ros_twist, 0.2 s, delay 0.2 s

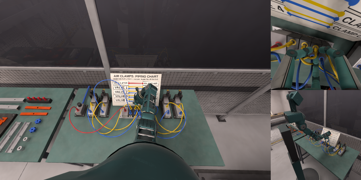R 559 80 93, 0 -4 -100, -2 -100 4, 22, tips 0 -20 152, 16 9 153, -17 10 153. Base. Head 13 51. Camera 104 17 869, 61 14 -78, 22 -97 0

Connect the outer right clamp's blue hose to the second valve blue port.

twist: {linear: {x: 0.000, y: 0.000, z: -0.007}, angular: {x: 0.00, y: 0.00, z: 0.00}}
gripper: {position: 0.023}
thumb: {thumb_x: 0.000, thumb_y: 0.000, thumb_z: 0.000}
index: {index_x: 0.000, index_y: 0.000, index_z: 0.000}
middle: {middle_x: -0.003, middle_y: 0.005, middle_z: -0.001}
cmd_vel: {linear: {x: 0.000, y: 0.000}, angular: {z: 0.00}}
head: {pan: 0.00, tilt: 0.00}
